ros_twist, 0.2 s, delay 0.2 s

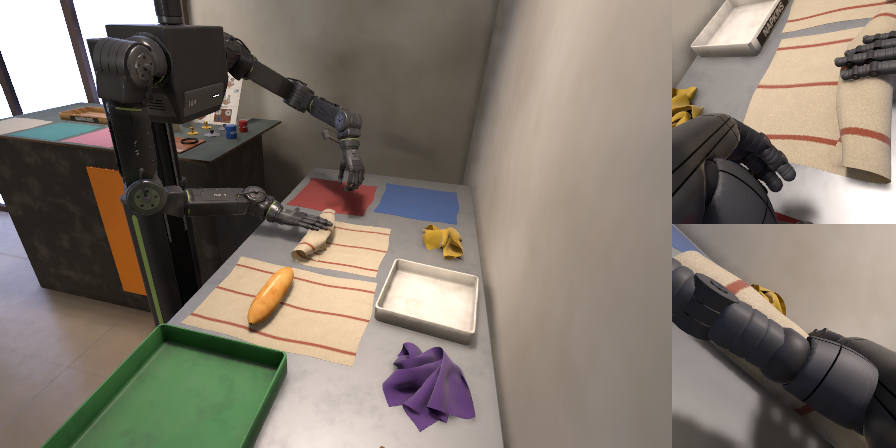R 436 -22 796, 50 0 -87, 87 0 50, 81, tips 103 1 27, 22 120 82, 4 132 82, -15 121 83, -34 106 68. L 500 152 912, -26 0 -97, -69 70 18, 32, tips 13 -17 104, 17 -61 105, 3 -62 106, -10 -63 102, -23 -64 92. Base. Camera 756 -965 1383, -21 85 -48, 97 26 3

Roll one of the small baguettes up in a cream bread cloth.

right_twist: {linear: {x: 0.005, y: -0.001, z: 0.001}, angular: {x: -0.02, y: 0.03, z: 0.00}}
right_gripper: {position: 0.081}
right_thumb: {thumb_x: 0.000, thumb_y: 0.000, thumb_z: 0.000}
right_index: {index_x: 0.000, index_y: 0.000, index_z: 0.000}
right_middle: {middle_x: 0.000, middle_y: 0.000, middle_z: 0.000}
right_ring: {ring_x: 0.000, ring_y: 0.000, ring_z: 0.000}
right_little: {little_x: 0.000, little_y: 0.000, little_z: 0.000}
left_twist: {linear: {x: 0.000, y: 0.000, z: 0.000}, angular: {x: 0.00, y: 0.00, z: 0.00}}
left_gripper: {position: 0.032}
left_thumb: {thumb_x: 0.000, thumb_y: 0.000, thumb_z: 0.000}
left_index: {index_x: 0.000, index_y: 0.000, index_z: 0.000}
left_middle: {middle_x: 0.000, middle_y: 0.000, middle_z: 0.000}
left_ring: {ring_x: 0.000, ring_y: 0.000, ring_z: 0.000}
left_little: {little_x: 0.000, little_y: 0.000, little_z: 0.000}
cmd_vel: {linear: {x: 0.000, y: 0.000}, angular: {z: 0.00}}
